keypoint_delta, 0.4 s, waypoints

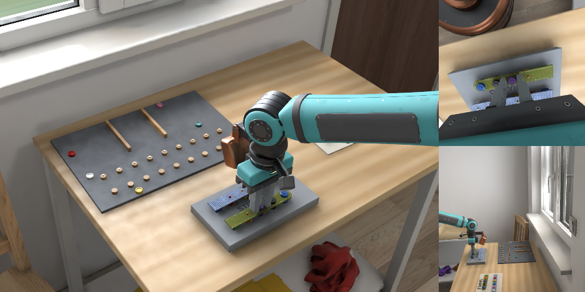R 126 872 860, 0 100 0, -80 0 -59, 22. Base. Camera 923, 3 64 77, 100 -4 0

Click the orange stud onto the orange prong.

R499479506500500500500500500 B500500500
